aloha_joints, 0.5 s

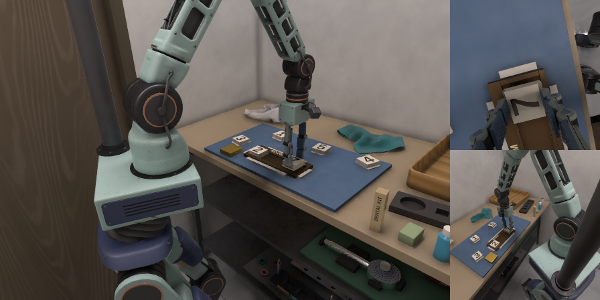R joints -13 30 1 118 -1 33 -99, 440 100 65, -1 0 -100, -92 -40 1, 46. Torso joints 374. Base. Camera -4 -683 531, 24 87 -44, 95 -30 -6
[-0.224, 0.524, 0.021, 2.056, -0.023, 0.573, -1.721, 0.34, 0.374, 0.000, 0.000, 0.000]

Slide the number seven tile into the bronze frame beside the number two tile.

[-0.222, 0.551, 0.022, 2.067, -0.030, 0.526, -1.723, 0.25, 0.374, 0.000, 0.000, 0.000]
